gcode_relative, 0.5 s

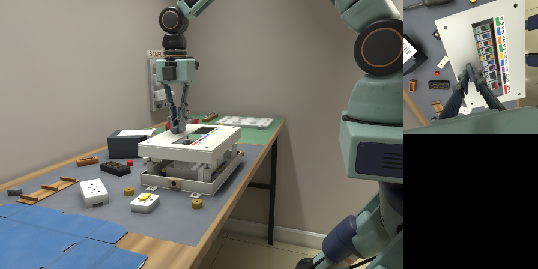R 528 -42 918, -1 1 -100, -100 0 1, 13. Base. Camera 157 722 1093, 35 -91 -23, -93 -36 -2

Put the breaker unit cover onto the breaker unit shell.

G91 G1 X-0.2 Y0.2 Z-4.5 A0.0 B0.0 C0.0 S0.0
